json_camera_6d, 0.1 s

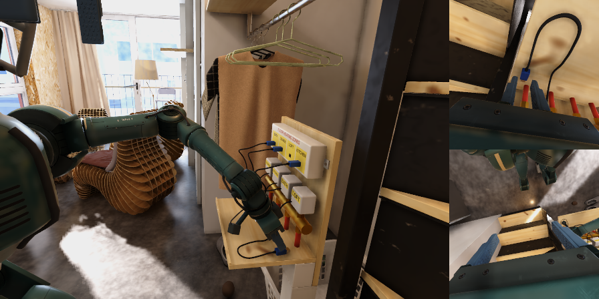R -135 -109 204, -3 96 29, -13 -30 95, 110. L 147 254 670, 46 80 38, -26 -29 92, 28. Base. Camera 1178, 3 -96 -29
{"right": {"position": [-0.135, -0.109, 0.204], "rotation": [-0.991, 0.015, -0.133, -0.132, -0.296, 0.946], "gripper": 0.110}, "left": {"position": [0.147, 0.254, 0.670], "rotation": [-0.852, 0.518, -0.074, -0.257, -0.291, 0.921], "gripper": 0.028}, "base": [0.000, 0.000, 0.000]}

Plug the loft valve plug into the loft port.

{"right": {"position": [-0.135, -0.109, 0.204], "rotation": [-0.991, 0.015, -0.133, -0.132, -0.296, 0.946], "gripper": 0.110}, "left": {"position": [0.152, 0.267, 0.676], "rotation": [-0.852, 0.519, -0.073, -0.257, -0.291, 0.922], "gripper": 0.028}, "base": [0.000, 0.000, 0.000]}
